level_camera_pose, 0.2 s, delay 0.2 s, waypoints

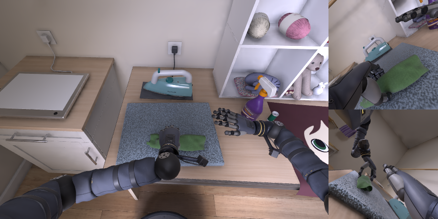R 231 565 353, -82 56 15, -57 -82 -4, 30, tips 55 104 74, 27 143 97, 4 154 102, -18 145 98, -40 122 85. L 43 586 317, 7 95 31, -5 31 -95, 46, tips 16 -15 124, 21 -76 125, 4 -76 125, -12 -75 121, -28 -90 109. Base. Head 0 50. Camera 1378, 0 77 64, 100 0 0
R558641338418556515443418496030t500500500i500500500m500500500r500500500l500500500 L511646329507595531495531405046t500500500i500500500m500500500r500500500l500500500 B500500500 E500500

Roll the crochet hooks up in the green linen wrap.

R558641338419556514443418497030t501500500 L511649330505600506495506400032t500489499i500506499m500503500r500501500 E500499
